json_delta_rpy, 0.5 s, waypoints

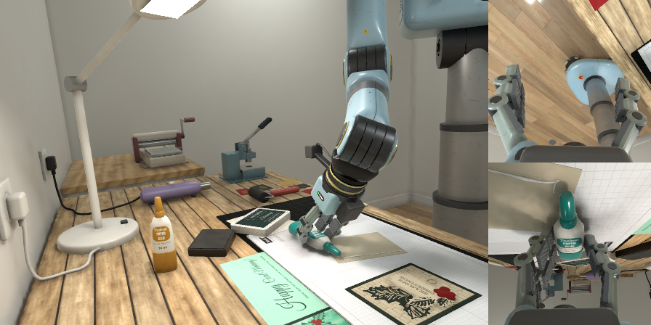R 380 -321 25, -40 -42 -81, 72 -69 0, 37. L 500 241 210, 0 0 -100, 0 -100 0, 104. Camera 983 -208 287, -91 -37 -19, -36 93 -7

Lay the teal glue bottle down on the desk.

{"right": {"position": {"x": -0.3, "y": 0.7, "z": -3.3}, "rotation": {"roll": 0.6, "pitch": -0.1, "yaw": 0.0}, "grip": 0.70}, "left": {"position": {"x": 0.5, "y": -0.2, "z": 0.0}}}
